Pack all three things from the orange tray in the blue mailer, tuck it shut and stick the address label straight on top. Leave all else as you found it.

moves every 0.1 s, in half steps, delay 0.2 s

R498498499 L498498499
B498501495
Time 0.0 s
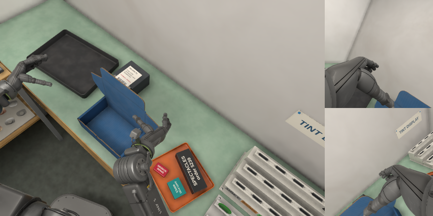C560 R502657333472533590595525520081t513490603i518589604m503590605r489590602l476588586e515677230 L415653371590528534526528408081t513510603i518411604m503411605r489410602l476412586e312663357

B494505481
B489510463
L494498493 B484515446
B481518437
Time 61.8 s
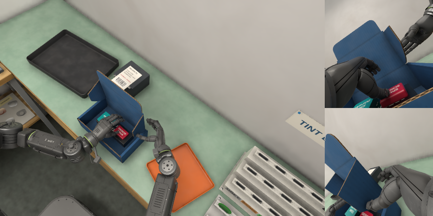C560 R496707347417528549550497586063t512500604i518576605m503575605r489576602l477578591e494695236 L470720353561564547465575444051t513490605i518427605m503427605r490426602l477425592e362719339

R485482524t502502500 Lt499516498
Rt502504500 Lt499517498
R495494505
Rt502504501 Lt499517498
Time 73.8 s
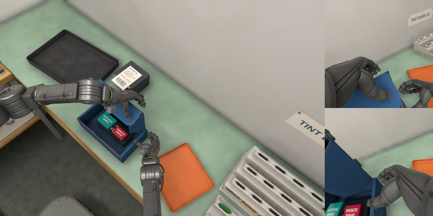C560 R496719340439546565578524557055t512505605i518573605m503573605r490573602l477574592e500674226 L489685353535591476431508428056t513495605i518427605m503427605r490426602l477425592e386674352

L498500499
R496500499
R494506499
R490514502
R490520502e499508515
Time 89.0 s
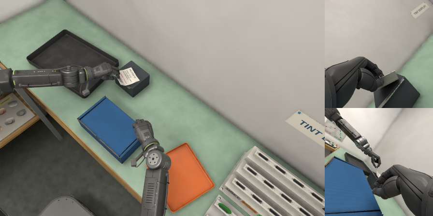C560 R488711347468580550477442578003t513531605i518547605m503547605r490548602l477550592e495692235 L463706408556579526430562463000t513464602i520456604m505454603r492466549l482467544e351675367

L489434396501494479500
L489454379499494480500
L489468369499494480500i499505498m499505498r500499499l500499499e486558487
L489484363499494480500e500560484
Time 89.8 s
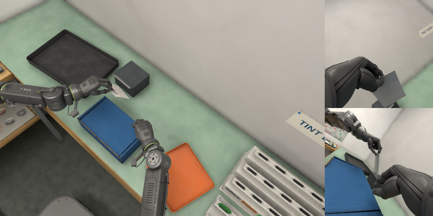C560 R488711347468580550477442578004t513531605i518547605m503548605r490548602l477550592e495692235 L461690377569566530447574459000t513464602i519455605m505455603r491465547l482465543e343687365

L493518411500494482500
L494516434500494484500
L496514451501496487500
L497510470500498492500
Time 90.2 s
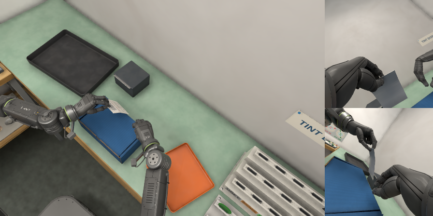C560 R488711347468580550477442578004t513531605i518547605m503548605r490548602l477550592e495692235 L460691359575558533458580457000t513464602i519455605m505455603r491465547l482465543e346698360

L496506484
hold
hold
hold
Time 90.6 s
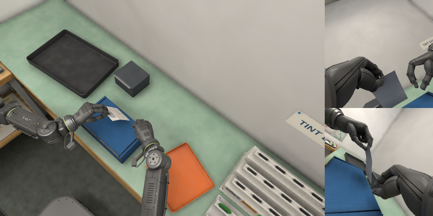C560 R488711347468580550477442578004t513531605i518547605m503548605r490548602l477550592e495692235 L460693354577554534463582456000t513464602i519455605m505455603r491465547l482465543e348703357

L498502500502498500500
L500508500502496501500
L500514502502494501500
L501520504503492503500t502492497r500499500e509504496
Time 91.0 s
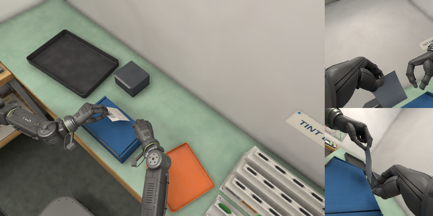C560 R488711347468580550477442578004t513531605i518547605m503548605r490548602l477550592e495692235 L460693353577553534463582456000t513464602i519455605m505455603r491465547l482465543e348703357

L501524504503492503500
R496498501 L499526502503492503500
R489500507 L495530495
R479500513 L489532490
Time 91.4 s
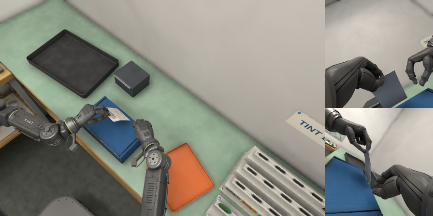C560 R488711347468580550477442578004t513531605i518547605m503548605r490548602l477550592e495692235 L460696354576554537463582456000t513464602i519455605m505455603r492464547l482465543e349704356

R467502525e497500523 L484534483
R455502534e499494529 L479536480
R448504539500502500500e496496536 L476538479
R443504545e495498540 L476540479
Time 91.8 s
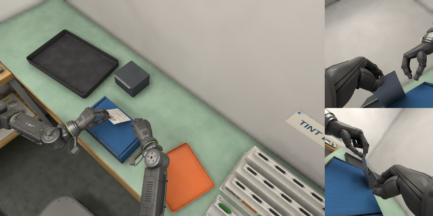C560 R486711349468580550477442578004t513531605i518547605m503548605r490548602l477550592e495692236 L460701353574554540464582456000t513464602i519455605m505455603r492464547l482465542e349707354

R439506546e492502543 L478542479m500505497
R440506548e491500546 L481544480
R443508543 L483542481
R448510539502502500500 L486540485
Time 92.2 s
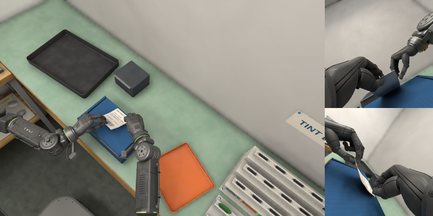C560 R478712355468580550477442578004t513531605i518547605m503548605r490548602l477550592e495692242 L456707350574554540464582456000t513464602i519455605m505455603r492464547l482465542e346710352

R460516530 L488532486
R470520522 L491526488
R482526511 L494516491
R489528505
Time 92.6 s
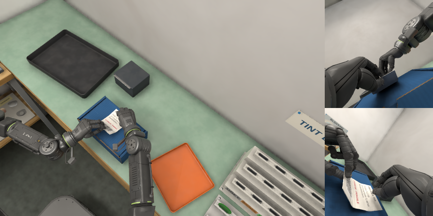C560 R470714362468580551478442578004t513531605i518547605m503548605r490548602l477550592e493692248 L454714347574554540464582456000t513464602i520455605m506456603r492464547l482465542e343713349

R496524499
R498520499
hold
L498500499
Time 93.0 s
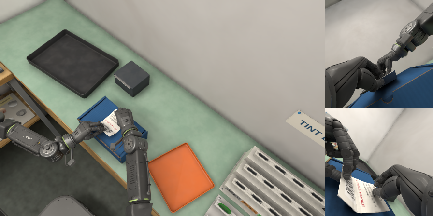C560 R468718364468580551478442578003t513531605i518547605m503548605r490548602l477550592e491694250 L454716347574554540464582456000t513465602i519455605m506456603r492464547l482465542e343715348

Rt499496501
Rt499494501
Rt498493501 Lt502492498i499504499m499506497
Rt498492502
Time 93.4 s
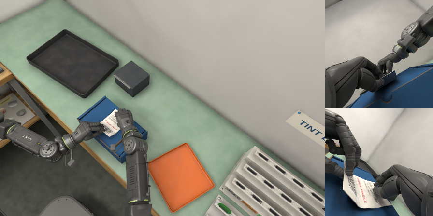C560 R468719363468580551478441578000t514536603i518547605m503548605r490548602l477550592e491695250 L454716346574554540464582456000t513465602i519455605m506456603r492464547l482465542e343715348

Rt498491502 Lt502494498i500503499m499504498
Lt501498499i500501499m500502499
Rt497490502 L498498500t500501500i500500499m501500500
Rt497489503 Lt500501500i500499500m501499500
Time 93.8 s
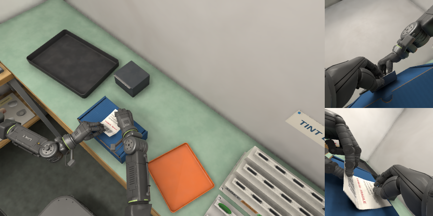C560 R468719363468580551478441578000t514535603i518547605m503548605r490548602l477550592e491695250 L454716346574554540464582456000t513465603i520455605m505456603r492464547l482465542e343715348

Lt500502500i500498500m500498500
Rt497488503 Lt500503499i500497500m500497499
Rt497488503 Lt500504500i500496500m500496500
Rt497487503 Lt499504500
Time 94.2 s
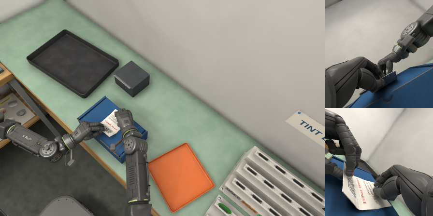C560 R468719363468580551478441578001t513534603i518547605m503548605r490548602l477550592e491695250 L454716346574554540464582456000t514466603i520454605m506455603r492464547l482465542e343715348

Rt497486503 Lt499503500
hold
Rt497485503
L495498495
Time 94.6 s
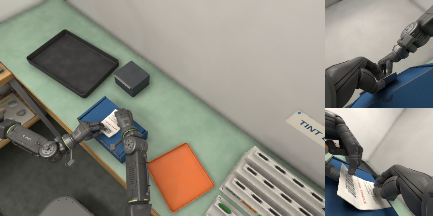C560 R468719363468580551478441578001t513534604i518547605m503548605r490548602l477550592e491695250 L454716347574554540464582456007t514470603i520450605m506451603r492464547l482465542e343715348

Rt496484503 L492496492t499500500e499496504
L486492487
Rt496483502 L484488483
L483482481t500499499
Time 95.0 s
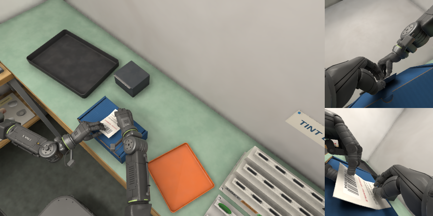C560 R468719363468580551478441578001t513534604i518547605m503548605r490548602l477550592e491695250 L453716346574554540464582456008t513471603i520450605m506451603r492464547l482465542e342715348

Rt494483502 L486478483t501498499
Rt494483502 L499480496501504506500
L515486511503508514500t502498500
L531496527506514523500t501501501i500498500m500498501r500502502l500501503
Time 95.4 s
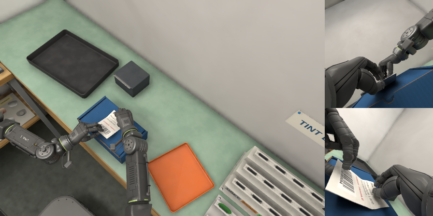C560 R468719363468580551478441578003t514532604i518547605m503548605r490548602l477550592e491695250 L451714344574554540464582456008t512471603i520450605m506451603r492464547l482465542e342714349

L545504541505518530500t500503502i500497501m500497502r500502503
L546510544506520532500t500504502m500497502r500501506l500502505e524442541
L544514545505518530500t500503501i500498500m500498501r500501505l500501503e526442539
Rt495483502 L534518537506514525500e519454528
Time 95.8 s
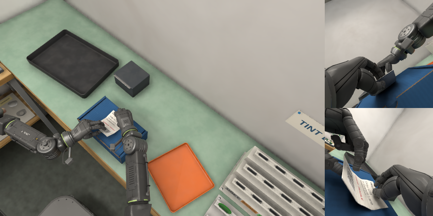C560 R468719363468580551478441578004t513531604i518547605m503548605r490548602l477550592e491695250 L455713347571560537453579460010t513471603i520449605m506449604r492465549l482466545e344710352

L523522527504510517500t500501500m500499500r500500502l501500501e514472515
L512522516t500501500r500500502l501500501
Rt495484503 L506520507l501500501
L500514502500502502500l500500501
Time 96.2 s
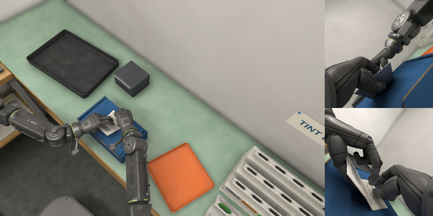C560 R468719363468580551478441578004t513531604i518547605m503548605r490548602l477550592e491695250 L461716353564569533439572467014t513474604i520447605m506447605r492466554l482467548e347702357

L500508498l500500502
R503508503t495484502 L494506491
R506510507 L488504484t500503501
R509510510 L483502480t500505501
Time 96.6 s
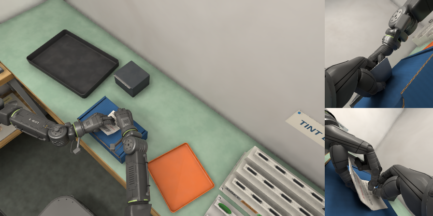C560 R468719363468580551478441578003t513531605i518547605m503548605r490548602l477550592e491695250 L461718354563570533438571468013t513472604i520447605m506447605r492466555l482467549e347702357

R509508512t494485502 L478502477
R509510512 L478502477t500507501
R512510514t492486501 L478502477t500507502
R512510514t491487501 L478504477t500507502
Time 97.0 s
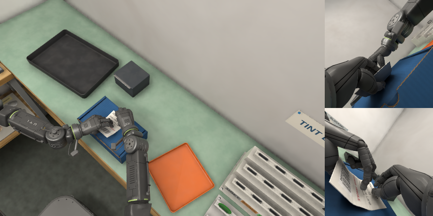C560 R469718364468580551478441578005t515530605i518547605m503548605r490548602l477550592e490696251 L459719351563570533437571468012t513472604i520447605m506447605r492466555l482467550e346703357

R510510514 L480504478t500507502
R507508511t490487502 L486504483t500508502
L491502490t500509502
Lt500510502
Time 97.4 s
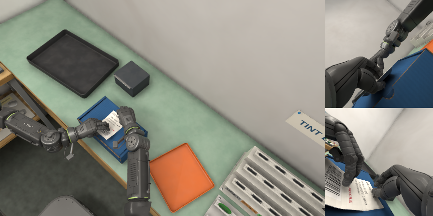C560 R470719366468580551478441578004t514531604i518547605m503548605r490548602l477550592e490696253 L456719347563570533438571468012t513472604i520447605m506447605r492466555l482467550e344705356

Rt491487501
R502510501 Lt500511501
hold
Rt491485501i500503500m500503500r500503500l500503500 Lt500514501i500497500m500497500
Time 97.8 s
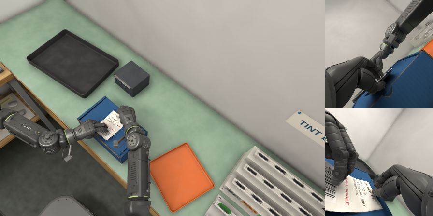C560 R470718367468580551478441578004t513531605i518547605m503548605r490548602l477550592e489696253 L455719346563570533438571468013t512472604i520447605m506447605r492466555l482467550e343705356

R502506501t491478500i500509500m500509500r500508500l500507500 L500500500t500521501i500492500m500492500
R502500501t491470499i500514500m500514500r500510500l498513500 L500494500t501529500i500487500m500487500e504490507
R502488500t491461497i500517500m500515500r500513500l498516500 L498484499t501532499i500488500m500488500
R505476495t493461497i500514500m500513500r500511500l500513500 L496474499t500533498
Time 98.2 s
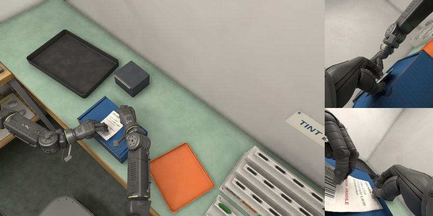C560 R470718367468580551478441578007t513531604i518550605m503551605r490551602l477553592e489696253 L455718346563570533438571468018t513474604i520444605m506444605r492466555l482467550e343705356

R510462481i500508500r500511500l501508500e519470485 L483460504t500531497
R521450466t496471496 L468448512t501526496
R531440443t500481496 L442436522t499518496
R543430422500500500500t500497499 L417430533500500500500t499507498
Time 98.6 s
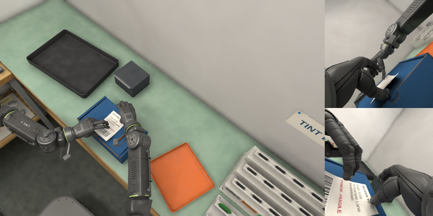C560 R471715367468580551478442578046t508509604i518568605m503567605r490565602l476569592e491694253 L454715347563570532437571468050t515495604i520432605m506432605r492466555l482467550e343702358

R549428404t504514503 L398428539t499489502e395432524
R552434399t505518503 L393434541t500481503
R548444408t505515502 L402444538t500482503
R540456427 L421456532t500489501
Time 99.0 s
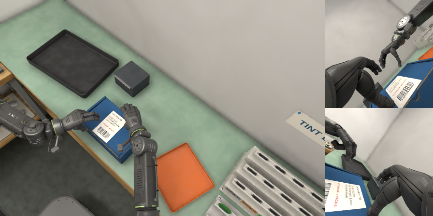C560 R477706357469580551478442578061t508495602i518568605m503568605r490569602l477570592e496688243 L444705351563570532437571468064t514509602i520432605m506432605r492466555l482467550e332695361

R526472453 L449472521t499495500
R514484474
Lt499499500
hold
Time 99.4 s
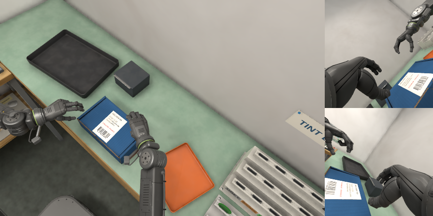C560 R484698344469580551478442578047t513509604i518568605m503568605r490569602l477570592e498685231 L431697356563570532437571468047t514491604i520432605m506432605r492466555l482467550e317686361

hold
hold
hold
hold
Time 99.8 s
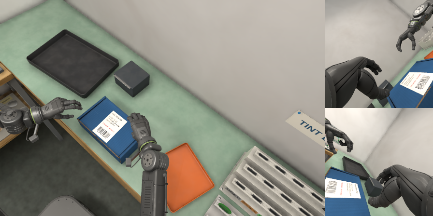C560 R485697343468580551478442578046t513509604i518568605m503568605r490569602l477570592e498684230 L429697357563570532437571468046t513490604i520432605m506432605r492466555l482467550e316686361

L498500499
R500500498
hold
R500500498
hold
L500500498
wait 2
L511506493
L526512488
L549522482
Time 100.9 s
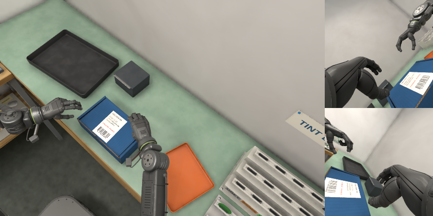C560 R485697343468580551478442578046t513509604i518568605m503568605r490569602l477570592e498684230 L430697357563570532437571468046t513490604i520432605m506432605r492466555l482467550e316686361

L566530476
L581538470e593542502
L587542468
L588544466
